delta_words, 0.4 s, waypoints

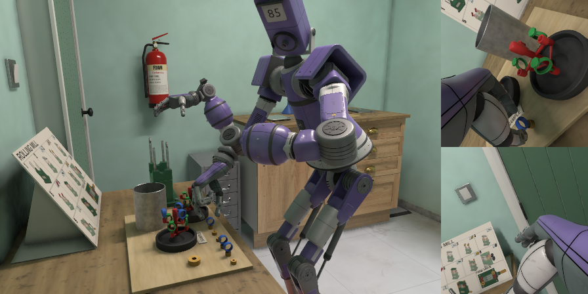R -213 145 1325, -23 49 -84, -97 -16 18, 96, tips 15 -12 123, 21 106 124, 4 106 125, -13 107 122. L -41 372 832, 15 88 -45, 95 0 31, 16, tips 15 -25 124, 15 -69 125, 6 -44 74, -10 -40 66. Base. Camera 1224, -1 22 98, 100 3 0

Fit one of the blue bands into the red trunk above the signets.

R right 0t500500500r500500500 L right 1 down 12 near 7 tipaway 0 close 8t500494500i500505500m500500500r500500500 B500500500
